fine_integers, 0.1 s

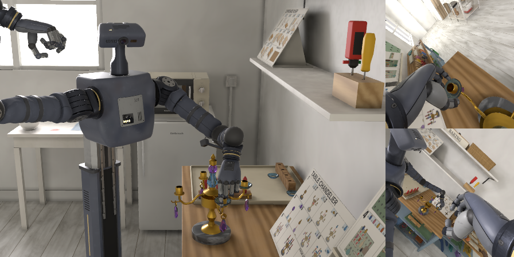R 219 -381 689, 17 30 -94, 47 81 34, 13, tips 18 27 107, 18 67 108, 6 43 74, -10 40 66, -22 39 60. L 591 6 206, -4 1 -100, -53 85 3, 36, tips 15 -11 124, 15 -79 126, 7 -44 70, -10 -41 63, -21 -39 56. Base. Camera 1444 -1076 829, -65 71 -26, 73 68 1
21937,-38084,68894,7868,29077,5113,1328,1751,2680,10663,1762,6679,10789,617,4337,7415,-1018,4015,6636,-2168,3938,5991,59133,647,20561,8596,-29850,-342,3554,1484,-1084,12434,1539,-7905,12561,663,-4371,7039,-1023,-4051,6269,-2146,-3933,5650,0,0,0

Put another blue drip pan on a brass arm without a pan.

21931,-38079,68896,7867,29077,5110,1323,1749,2671,10682,1763,6673,10782,617,4341,7428,-1024,4017,6597,-2143,3940,6004,59171,589,20219,8600,-29860,-330,3704,1484,-921,12435,1536,-8066,12563,661,-4370,7028,-1048,-4065,6288,-2065,-3942,5673,-1,1,4
